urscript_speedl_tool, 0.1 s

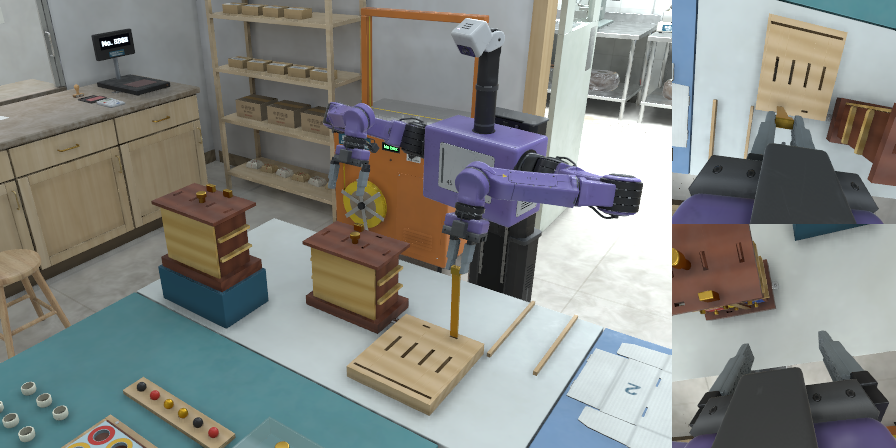R 7 738 1735, -21 94 -28, -80 0 60, 94. L 267 767 1306, -19 95 -25, -79 0 61, 25. Base. Camera 1009, -1 44 90, 100 3 0

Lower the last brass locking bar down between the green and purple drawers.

speedl(in_tool([0.000, 0.000, 0.000, 0.00, 0.00, 0.00]), a=5) # right
rq_move(0) # right
speedl(in_tool([0.008, 0.001, 0.000, 0.00, 0.00, 0.00]), a=5) # left
rq_move(255) # left
set_base([0.000, 0.000, 0.00])
